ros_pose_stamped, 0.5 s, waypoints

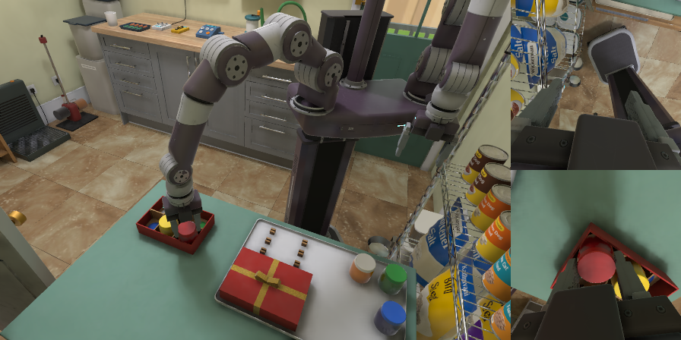R 237 -586 70, 0 1 -100, 20 -98 -1, 52. L 253 68 277, -1 0 -100, -56 -83 0, 94. Base. Camera 794 -519 738, -75 17 -64, 19 98 4
right_pose: {position: {x: 0.2372, y: -0.5859, z: 0.0699}, orientation: {x: -0.995, y: -0.101, z: -0.002, w: 0.003}}
right_gripper: {position: 0.0520}
left_pose: {position: {x: 0.2525, y: 0.0677, z: 0.2770}, orientation: {x: -0.956, y: 0.293, z: 0.004, w: 0.001}}
left_gripper: {position: 0.0940}
base: {forward: 0.0000, left: 0.0000, turn_left: 0.000}

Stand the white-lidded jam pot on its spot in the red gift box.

right_pose: {position: {x: 0.2372, y: -0.5859, z: 0.0719}, orientation: {x: -0.995, y: -0.101, z: -0.002, w: 0.003}}
right_gripper: {position: 0.0650}
left_pose: {position: {x: 0.2524, y: 0.0681, z: 0.2773}, orientation: {x: -0.956, y: 0.293, z: 0.004, w: 0.001}}
base: {forward: 0.0001, left: 0.0004, turn_left: 0.001}
